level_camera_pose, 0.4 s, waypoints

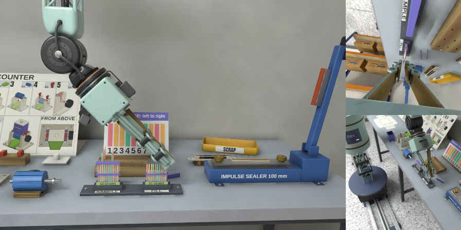R -14 245 695, 68 73 5, -8 1 100, 12. Camera 332, 1 19 98, 100 -3 0
R496561424568573505492501600012

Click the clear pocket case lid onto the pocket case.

R497548425560580506507487599012
